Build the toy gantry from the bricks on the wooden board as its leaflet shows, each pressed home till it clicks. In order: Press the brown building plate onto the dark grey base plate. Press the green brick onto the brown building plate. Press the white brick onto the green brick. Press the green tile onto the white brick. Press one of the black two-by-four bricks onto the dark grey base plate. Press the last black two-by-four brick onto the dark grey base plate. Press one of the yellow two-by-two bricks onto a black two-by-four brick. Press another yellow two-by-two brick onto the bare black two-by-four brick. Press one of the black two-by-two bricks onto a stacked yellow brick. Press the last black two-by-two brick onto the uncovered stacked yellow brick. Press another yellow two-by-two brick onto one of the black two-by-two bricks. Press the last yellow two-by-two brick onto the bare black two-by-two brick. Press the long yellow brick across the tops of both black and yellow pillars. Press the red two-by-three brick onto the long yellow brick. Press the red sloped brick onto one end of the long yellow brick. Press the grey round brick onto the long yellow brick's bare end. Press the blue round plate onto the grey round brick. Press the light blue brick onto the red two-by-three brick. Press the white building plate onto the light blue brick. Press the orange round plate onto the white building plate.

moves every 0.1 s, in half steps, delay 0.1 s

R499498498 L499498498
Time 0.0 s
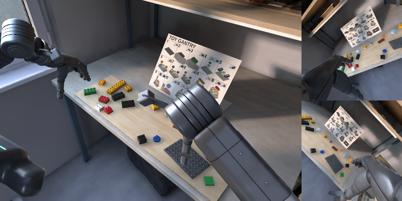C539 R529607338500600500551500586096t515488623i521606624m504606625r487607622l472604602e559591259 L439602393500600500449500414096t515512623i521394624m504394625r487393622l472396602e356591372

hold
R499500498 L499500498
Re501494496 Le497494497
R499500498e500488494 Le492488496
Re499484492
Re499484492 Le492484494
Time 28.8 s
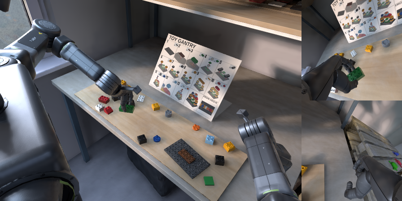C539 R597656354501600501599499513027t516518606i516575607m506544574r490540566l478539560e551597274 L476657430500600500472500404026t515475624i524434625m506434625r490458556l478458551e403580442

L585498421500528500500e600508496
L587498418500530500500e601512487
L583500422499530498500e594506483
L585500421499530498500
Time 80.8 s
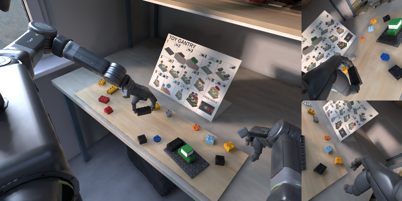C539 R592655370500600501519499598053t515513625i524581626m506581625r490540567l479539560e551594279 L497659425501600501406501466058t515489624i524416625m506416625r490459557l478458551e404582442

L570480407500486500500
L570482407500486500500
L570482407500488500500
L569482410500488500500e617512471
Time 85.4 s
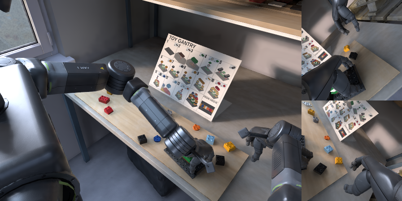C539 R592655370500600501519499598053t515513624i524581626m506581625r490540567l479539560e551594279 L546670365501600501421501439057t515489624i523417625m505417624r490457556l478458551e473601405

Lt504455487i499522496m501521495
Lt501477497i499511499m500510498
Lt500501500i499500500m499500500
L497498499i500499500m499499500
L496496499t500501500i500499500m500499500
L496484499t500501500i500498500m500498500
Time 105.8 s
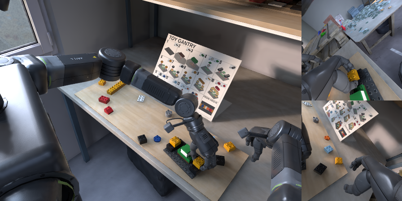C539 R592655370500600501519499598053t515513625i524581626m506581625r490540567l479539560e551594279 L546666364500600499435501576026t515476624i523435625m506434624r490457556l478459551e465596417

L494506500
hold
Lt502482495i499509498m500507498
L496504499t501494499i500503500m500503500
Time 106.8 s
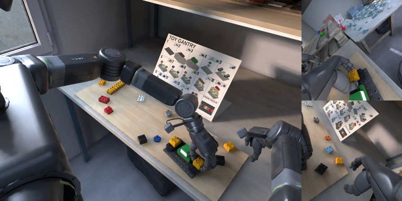C539 R590655370500600501519499598053t515513625i524581626m506581625r490540567l479539560e552594278 L546665364499600499435500576032t514478624i524431625m506431624r490457556l478459551e465596417

R417516509 L470434516500504500500i500489500m500490501r500502506l501502505e479456532
R406524510 L442444536500508500500m500493501r500501504l500501503e455464547
R413526510 L418468551500514500500t500502500r500501506l500500502e429480558
R435526509 L403490562500516500500r500501505l500500502
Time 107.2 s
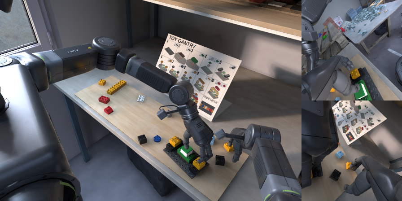C539 R574659372500600501519499598053t515513625i524581626m506581625r490540567l479539560e552594274 L538655369499600499438500578053t515488624i524420625m506420625r490459561l478461555e460588424

R460524505 L399504563500518500500
R484514501 L401510563500518500500
L404514560500520500500r500500501l500500502
L402516560500520500500e411504530
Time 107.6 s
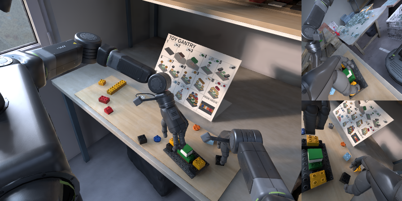C539 R567664373500600501519499598053t515513625i524581626m506581625r490540567l479539560e552597273 L516656384500600500449500586054t515488624i524419625m506419625r490460565l478461557e437589436

L404518560500518500500e415498524
L410522558500516500500l501500501
R498498501 L418526551501514502500
L439524537501510502500
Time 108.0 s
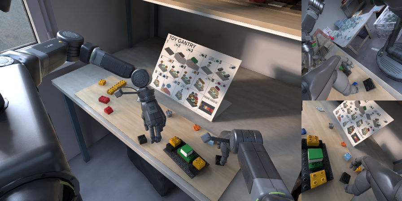C539 R567664373500600501519499598053t515513625i524581626m506581625r490540567l479539560e552597273 L499660394501600500459501591054t515488624i524419625m506419625r490460566l479461559e424589440

L463522521
L484514508500502500500
hold
hold
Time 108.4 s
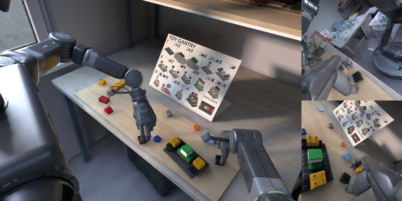C539 R567664373500600501519499598053t515513625i524581626m506581625r490540567l479539560e552597274 L492664398500600500462501592054t515488624i524419625m506419625r490460566l479461559e416591440

hold
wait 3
R499498496 L500498500
hold
hold
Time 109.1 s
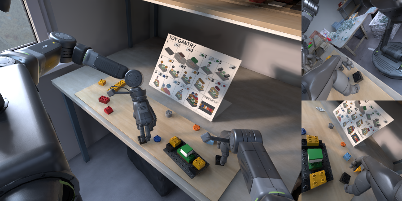C539 R567663373500600501519499598053t515513625i524581626m506581625r490540567l479539560e552597274 L492664399500600500462500592054t515488624i524419625m506419625r490460566l479461559e416591440

R499498498
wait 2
L499516496t500494500i500505500m500505500
L500532494
L501534496i500505500m500505500
L499524498t500496500i500505500m500505500
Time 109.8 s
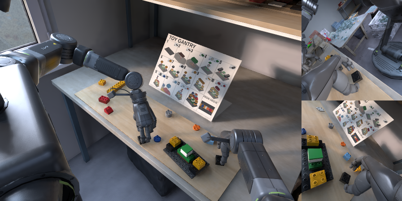C539 R567664373500600501519499598053t515513625i524581626m506581625r490540567l479539560e552597273 L493667398500600500462501592046t515484624i524423625m506423625r490460566l479461559e416592440

L497512499t500497500i500505500m500505500
L497504499t500497500i500505500m500505500
Lt500496500i500505500m500505500
Lt500496500i500505500m500505500
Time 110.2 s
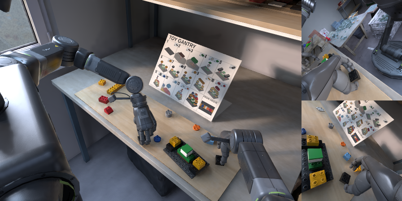C539 R567664373500600501519499598053t515513625i524581626m506581625r490540567l479539560e552597273 L493671398500600500462500593036t515480624i524429625m506429625r490460566l479461559e417594440

L499498498t500496500i500505500m500505500
Lt500496500i500505500m500505500
Li500502499m500502499
Lt501488497i499506498m500506497r500500498l500500499
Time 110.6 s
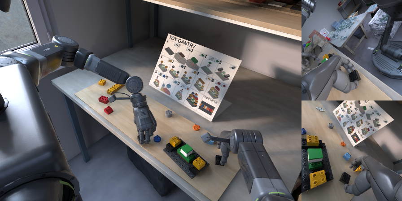C539 R567664373500600501519499598053t515513625i524581626m506581625r490540567l479539560e552597273 L493671398500600500462500592029t515477625i524434626m506434626r490460566l479461559e417594440

Lt502478494i498510497m500509496r500500497l500500497
Lt502475493i498511497m500510496
Li499512497m499512496r500500497l501500497
L499490498r500500497l501499498
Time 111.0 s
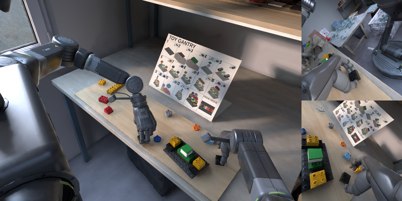C539 R567664373500600501519499598053t515513625i524581626m506581625r490540567l479539560e552597273 L493671398500600500462500592026t516475624i523434625m507434625r490460563l479461557e417594440

L499478498l501499498
L511462496502498499500i498512496r500500497l500500498
L530446490500494500500e522474503
L557440481500488500500r500499497l500500498
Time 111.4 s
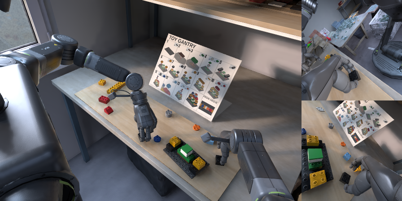C539 R567664373500600501519499598053t515513625i524581626m506581625r490540567l479539560e552597273 L494666398500600500461500592026t515476624i524435625m506435625r490460560l479460554e417593440

L580444475500480500500
L596454472500476500500
L602462472500476500500r499499498l500499499
L596476472500478500500
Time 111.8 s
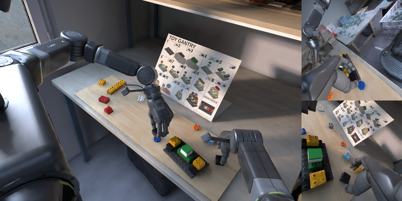C539 R568664373500600501519499598053t515513625i524581626m506581625r490540567l479539560e552597274 L513655393500600500447500585026t515476624i523435625m506435625r490459557l479460552e432588438

L583490477502480499500e570494477
L556506484501486497500r500498499l500499499e551498481
R497498499 L527518491
L506520498499498498500
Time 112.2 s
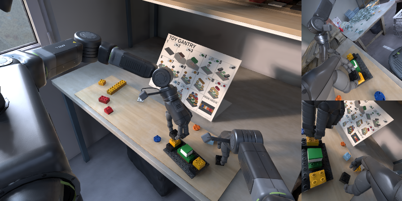C539 R568664373500600501519499598053t515513625i524581626m506581625r490540567l479539560e552596273 L526655390500600500439500579026t515476624i523435625m506435625r490458556l478459551e442587435

hold
hold
hold
Lt501476493
hold
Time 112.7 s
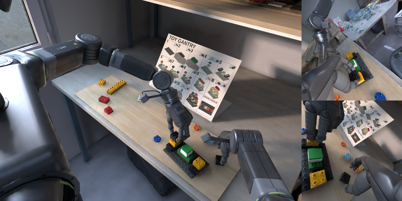C539 R567664373500600501519499598053t515513625i524581626m506581625r490540567l479539560e552597273 L526657389501600500439501579026t515476624i523435625m506435625r490457556l478458551e443589434

L495500497
L495502497502502499500
L496504499
L497506499
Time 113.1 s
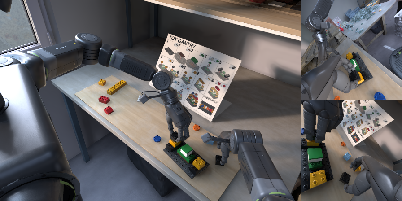C539 R568664373500600501519499598053t515513625i524581626m506581625r490540567l479539560e552597273 L526657389501600500439500579026t515476624i523435625m506435625r490457556l478458551e442589434

L497508499
L497508499
L497510499
L497514499
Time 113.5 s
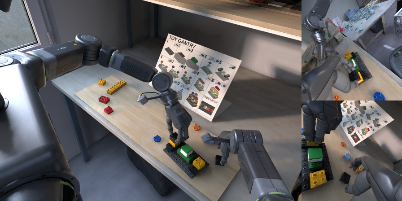C539 R567664373500600501519499598053t515513625i524581626m506581625r490540567l479539560e552597273 L526659389501600500439500580026t515476624i523435625m506435625r490457556l478458551e442590434

L497518499
L496522499
L496524499
L496522499
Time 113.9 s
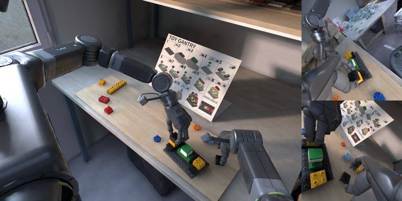C539 R567664373500600501519499598053t515513625i524581626m506581625r490540567l479539560e551597274 L526660389501600500439500580026t515476624i523435625m506435625r490457556l478458551e442591434

L496518499
hold
hold
hold
L496508499501498502500
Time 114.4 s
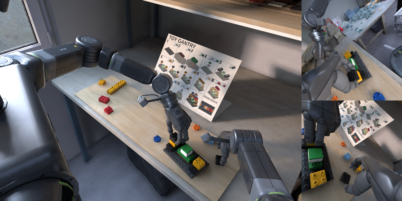C539 R567664373500600501519499598053t515513625i524581626m506581625r490540567l479539560e551597274 L526661389501600500439501580026t515476624i523435625m506435625r490457556l478458551e443591434

L497504499500498500500
L497500499499498498500
L499496498501498497500
hold
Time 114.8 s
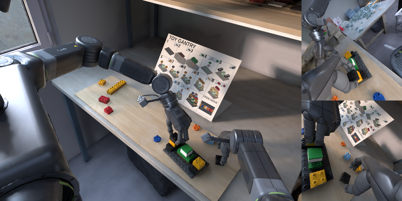C539 R568664373500600501519499598053t515513625i524581626m506581625r490540567l479539560e551597274 L526661389502600500439501579026t514476624i523435625m506435625r490457556l478458551e442591434

L499496498t502475492i499511497m500510496
L497502499
L497506499
L497510499
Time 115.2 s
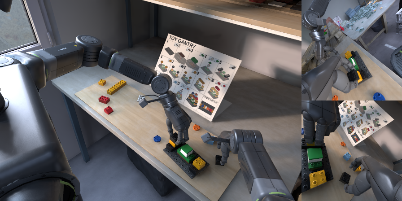C539 R568664373500600501519499598053t515513625i524581626m506581625r490540567l479539560e552597273 L526661389502600501438501578026t515476624i524435625m506435625r490457556l478458551e442591434

L497512499
L497514499
L496516499
L496520499
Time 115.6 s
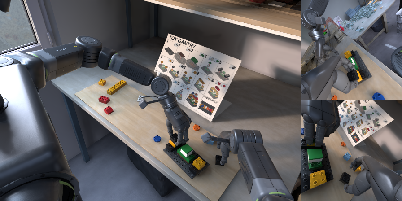C539 R567664373500600501519499598053t515513625i524581626m506581625r490540567l479539560e552597273 L526662389503600501438501578026t515476624i524435625m506435625r490457556l478458551e442592434

L496522499
hold
L496514499
Lt504475493
hold
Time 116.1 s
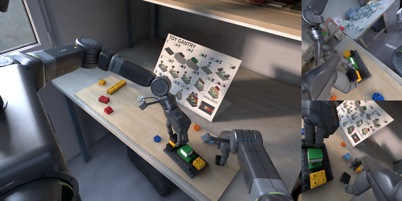C539 R567664373500600501519499598053t515513625i524581626m506581625r490540567l479539560e551597274 L526663389503600501438501578026t515476624i524435625m506435625r490457556l478458551e442593434

Rt500501500 Lt504476493
R500510500t500505500i500495500m500495500 L496512499t501488498i499505499m500505499
R500528500 L496506499t499500500i500499500m500500501
R499536498t500505500i500495500m500495500 L496502499t500501500m500499500
R499530498t500504500i500495500m500495500 L496496499t500501500i500498500m500499500
R499514498t500504500i500495500m500495500 L496484499t500502500i500498500m500498499
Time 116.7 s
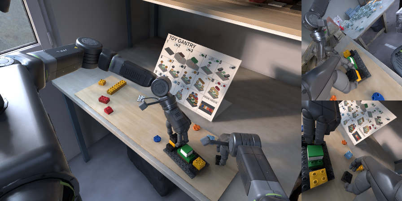C539 R568668373500600501519499598044t515518625i524577626m506576625r490540567l479539560e551599274 L526664389502600501438501578029t514477624i524433625m506433626r490457556l478458551e442593434

R497504499t500504500i500495500m500495500 L497470499t500503500i500497500m500497500e499480504
Rt500504500i500495500m500495500 L490456508500494500500t500508500i500490500m500489500r500501502l500501501e487470511
Rt499504500i500495500m500495500 L479446524500488500500t501509500i500488500m500487500r500502506l501502505e466466520
Rt499505500i500494500m500495500 L465454539500482500500m500490500r500502504l500501504e449470523
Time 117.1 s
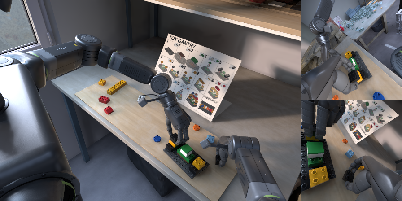C539 R568670373500600501519499598033t516522625i523571626m506570625r490540567l479539560e550600275 L525659390502600501437501578037t514481624i524429625m506429625r490457556l478458551e441589435

Rt500502500i500494500m500500501 L458474546498480501500r500503504l500501503e440482522
R497498499t501505499i500497499m500498499r500500499 L468488536498484501500t500501500r500502504l501502503e456488515
Rt502515496i499494498m500494497r500500497l500500498 L483498518500492500500l501502503
Rt502524493i499491497m499489496
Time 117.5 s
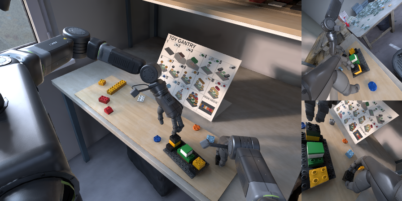C539 R568671373500600501519499598029t515523625i524567626m506567625r490540566l479539560e550600275 L518653399502600501427501569054t515488624i524420625m506419625r490461563l479461556e430585439

Rt503525492i498489497m499489496r500500497l501500497 Lr500499502l500500502
Rt502525492i498487496m499488495r500500497
R497494499r500500497l501501498 L496496501500498500500l500499501
R497484499r500500497l501500498 L485494513500494500500l500499501
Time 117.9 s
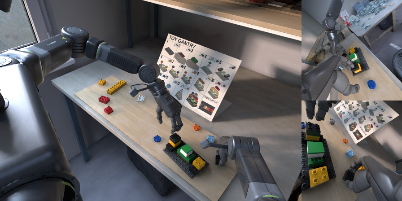C539 R568671373500600501519499598026t515526624i523567625m506567625r490540563l479539557e550600275 L518653399502600501427501569054t515488624i524420625m506419625r490460565l479462559e430585439

R496470499500502500500m500488496r500500497l500500498 L472494530500488500500r500500501
R488458496500510500500 L455498553500478500500
R480450492500518500500r500501497l500500498e509470484 L441500568500468500500
R470454487498528501500 L434502575500462500500
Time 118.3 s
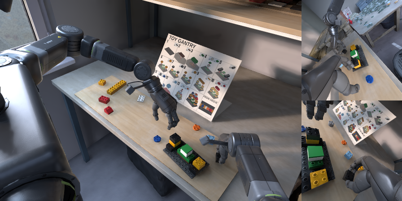C539 R566665372500600501523499597026t515526624i523567625m506567625r490540559l479540554e552596272 L511653407502600501420501560054t515488624i524420625m506419625r490460566l478461560e418583441

R462460487498534501500l500501498 L436502574500462500500
R460470486500538500500 L438506573498460501500e420488499
R460472486502538499500r499501499 L441504570498460501500e425488496
R459478484500540500500 L443504570500460500500e432486493
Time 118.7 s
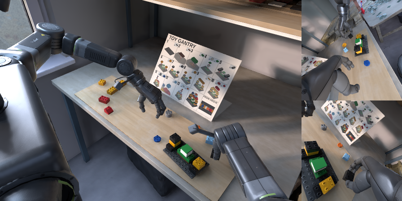C539 R560658370500600500542500591026t515526624i523567625m506567625r490541557l478541552e552595270 L500653420502600501408501539054t515488624i524420625m506419625r490460566l478461560e405582442

R458480482500538500500l500501499 L444504565501462502500e435494490
R456482483500538500500r500501499 L446504565500462500500e441496488
R456486483500538500500 L445502563500462500500
R461498485500534500500 L447502562500462500500
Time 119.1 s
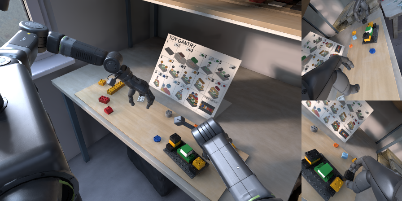C539 R552654367501600501565499576026t515526624i523567625m506567625r490542556l478541551e552596270 L489655434501600501401501512054t515488624i524420625m506419625r490460566l478461560e391580440

R468508487500526500500 L448502559501462502500
R482518491500516500500 L458502550501468502500
R494520496 L468502536500476500500
R501514497 L483500518500486500500
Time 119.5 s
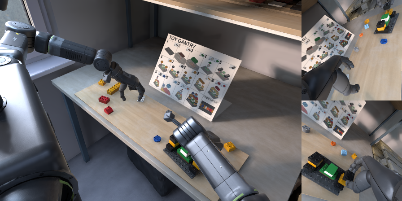C539 R545656365501600501578499562026t515526624i523567625m506567625r490542556l478542551e550601273 L477656447501600501401501485054t515488624i524420625m506419625r490460566l478461560e380579436

hold
hold
hold
hold
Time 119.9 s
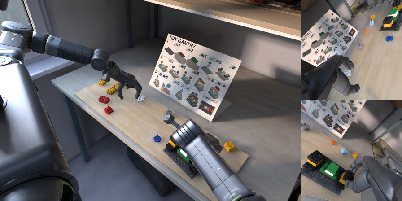C539 R546657365501600501578499562026t515526624i523567625m506567625r490542556l478542551e550601273 L476656449501600501402501481054t515488624i524420625m506419625r490460566l478461560e380579436

R499498496
R498500494499500498500
R497502492501500496500
R498504494
R499506496
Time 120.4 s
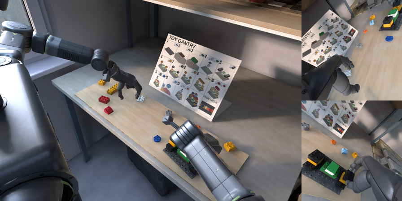C539 R545657365502600501578498562026t515526624i523567625m506567625r490542556l478542551e550601273 L476656449501600501402501481054t515488624i524420625m506419625r490460566l478461560e380579436

R499508498
R499510498
R499510496
R499514496
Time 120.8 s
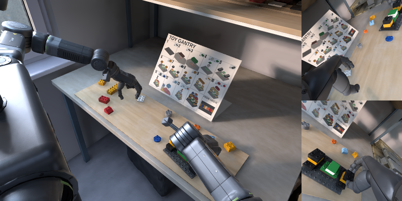C539 R545659365503600501578497562026t515526624i523566625m506567625r490542556l478542551e550602273 L476656449501600501402501481054t515488624i524420625m506419625r490460566l478461560e380579436

R499518496
R498522494 L502498499
R498526494
R498526494
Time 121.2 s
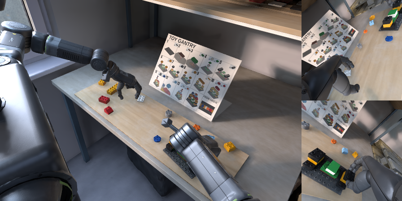C539 R545660365503600502578496562026t515526624i523566625m506567625r490542556l478542551e549603273 L476656449501600501402501481054t515488624i524420625m506419625r490460566l478461560e380579436

hold
hold
R501498497
hold
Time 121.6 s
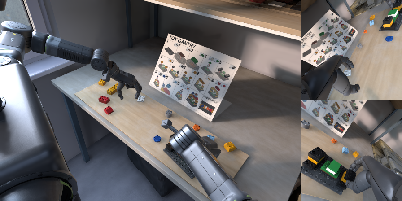C539 R545661365503600502578496562026t515526624i523566625m506567625r490542556l478542551e549603273 L476656449501600501402501481054t515488624i524420625m506419625r490460566l478461560e380579436

R499500498500500500500
hold
hold
hold
